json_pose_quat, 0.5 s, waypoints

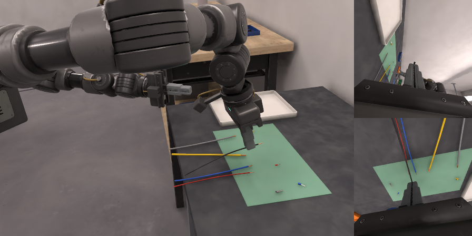R 409 -639 84, 19 -13 -97, 66 75 3, 2. L 524 -377 124, 26 -97 0, 0 0 100, 1. Camera -179 -920 494, 68 57 -46, 61 -79 -8
{"right": {"position": [0.409, -0.639, 0.084], "rotation": [0.114, 0.354, 0.928, -0.028], "gripper": 0.002}, "left": {"position": [0.524, -0.377, 0.124], "rotation": [0.701, 0.701, 0.091, 0.094], "gripper": 0.001}}

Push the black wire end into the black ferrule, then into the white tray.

{"right": {"position": [0.477, -0.594, 0.096], "rotation": [0.060, 0.549, 0.833, 0.019], "gripper": 0.000}, "left": {"gripper": 0.000}}
